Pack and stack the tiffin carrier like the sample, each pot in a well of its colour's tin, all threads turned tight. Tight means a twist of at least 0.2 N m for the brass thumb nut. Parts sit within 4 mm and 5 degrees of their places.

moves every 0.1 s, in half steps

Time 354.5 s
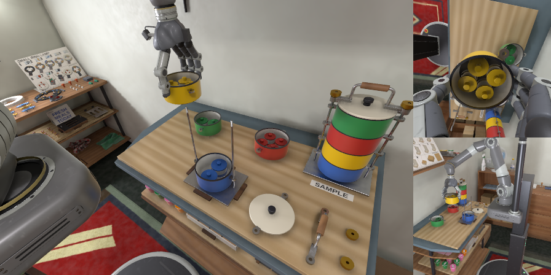C538 R472559402500600501550499587122t500426676i530564678m500572677r470566678e441444323

R570454420498496501500
R566460412498490499500
R560468405498476499500
R551478400498464499500
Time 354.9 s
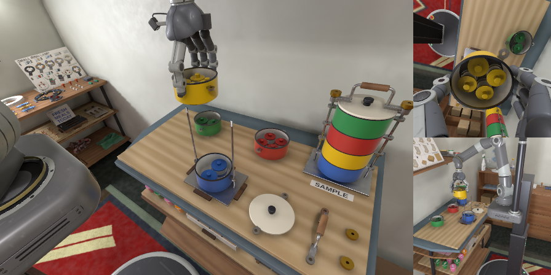C538 R485551382500600501537499593122t500426676i530564678m500572677r470566678e433439312

R540496409498456499500
R530518423498456499500
R520546443498462499500
R513564462498472499500e527504493
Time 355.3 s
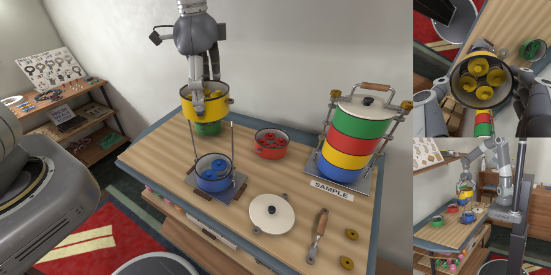C538 R491557366500600500507500600122t500426676i530564678m500572677r470566678e429438308

R505564481500484500500e534508497
R502552492500494500500
R498528499
R498508499
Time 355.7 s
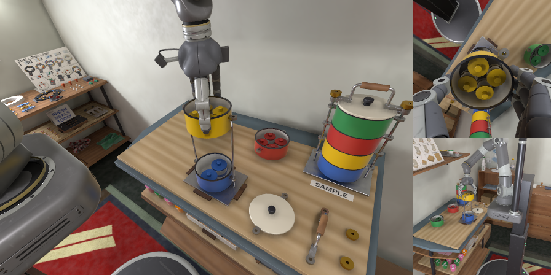C538 R491566365500600500502500600122t500426676i530564678m500572677r470566678e436439307

hold
hold
hold
hold
R498492499503508497500
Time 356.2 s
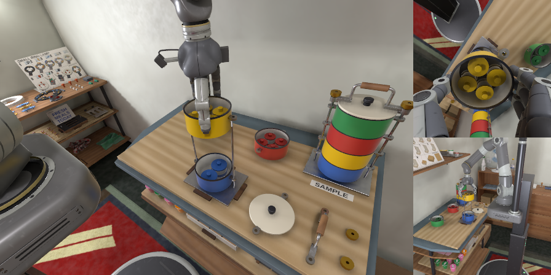C538 R491566364500600500502500600122t500426676i530564678m500572677r470566678e436439307

R496486499505516495500
R494490498505512497500
R498498499
hold
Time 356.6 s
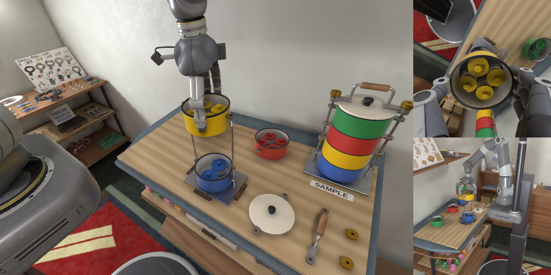C538 R491564364502600503510497599122t500426676i530564678m500572677r470566678e432438307

hold
R499504498
R499508498
R500510500
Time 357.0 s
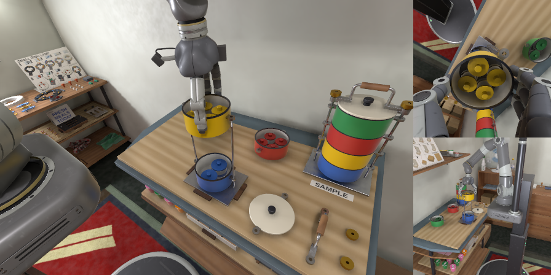C538 R491565364502600503510497599122t500426676i530564678m500572677r470566678e432438307

R500510500
R498510499
R498508499
R500506500
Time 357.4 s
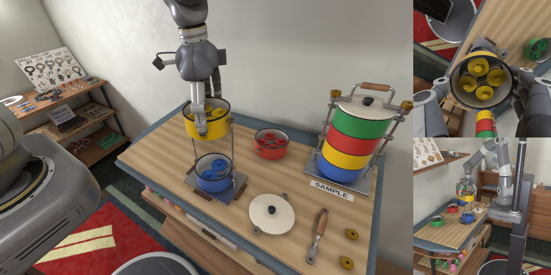C538 R491567364502600503510497599122t500426676i530564678m500572677r470566678e434439307

hold
hold
hold
R500524500
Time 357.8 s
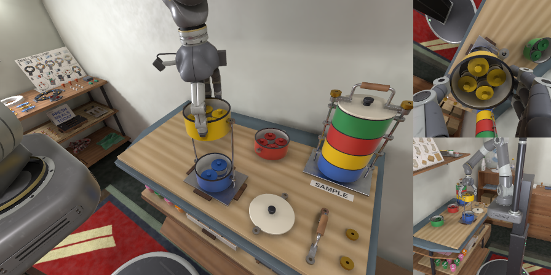C538 R491568364502600503510497599122t500426676i530564678m500572677r470566678e434439307

R500550500
R500574500
R500590500
R498596499501500498500
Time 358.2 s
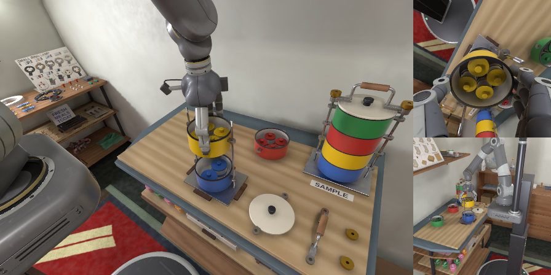C538 R491583364502600503510497599122t500426676i530564678m500572677r470566678e446443310

R498594499
R498588499
R498576499
R498552499
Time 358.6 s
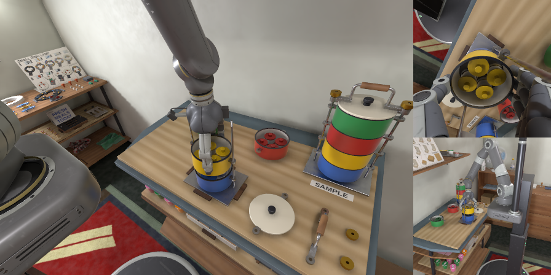C538 R491604364502600503510497599122t500426676i530564678m500572677r470566678e459451318

R498532499
R500520500
R500514500
R500508500
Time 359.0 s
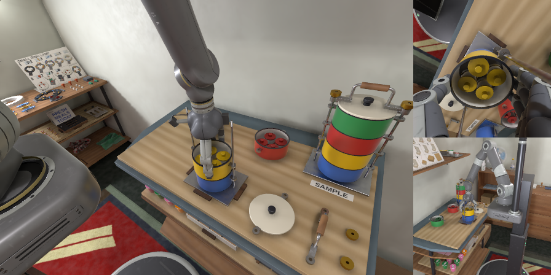C538 R491608364502600503510497599122t500426676i530564678m500572677r470566678e462454321

hold
hold
R501504498t500510501i500497500m500491501r500495500
Rt500499500i500499500m500500501r500500501
Rt500498500i500502500m500501500r500501500
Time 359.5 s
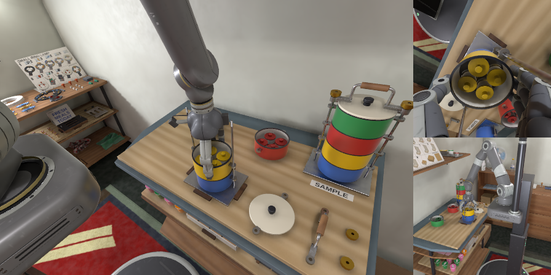C538 R491608364503600503510497599123t500426676i530565678m500572677r470567678e462454322

Rt500497500i500503500m500503500r500503500
Rt500497500i500504500m500503500r500503500
Rt500494500i500510500m500507500r500509500
Ri500512500r500510500
